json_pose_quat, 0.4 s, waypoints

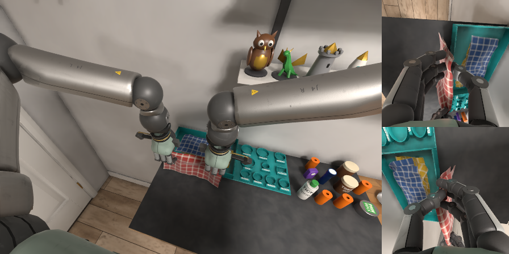R 471 42 144, 20 0 -98, -98 0 -20, 0, tips 0 -8 143, 23 -6 143, 0 7 148, -23 -7 143. L 468 219 142, 21 0 -98, 98 -1 21, 0, tips 0 14 146, 23 -8 147, 0 -3 144, -23 -8 147. Base. Camera 134 27 650, 69 22 -69, 31 -95 0
{"right": {"position": [0.471, 0.042, 0.144], "rotation": [0.071, -0.705, 0.702, -0.072], "gripper": 0.000, "thumb": [0.000, -0.008, 0.143], "index": [0.023, -0.006, 0.143], "middle": [0.000, 0.007, 0.148], "ring": [-0.023, -0.007, 0.143]}, "left": {"position": [0.468, 0.219, 0.142], "rotation": [0.076, 0.705, 0.701, 0.074], "gripper": 0.000, "thumb": [0.000, 0.014, 0.146], "index": [0.023, -0.008, 0.147], "middle": [0.000, -0.003, 0.144], "ring": [-0.023, -0.008, 0.147]}, "base": [0.000, 0.000, 0.000]}

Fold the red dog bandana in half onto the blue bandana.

{"right": {"position": [0.472, 0.042, 0.143], "thumb": [0.000, 0.003, 0.138], "middle": [0.000, -0.006, 0.143], "ring": [-0.023, -0.008, 0.142]}, "left": {"thumb": [0.000, 0.012, 0.145], "middle": [0.000, 0.006, 0.140]}}
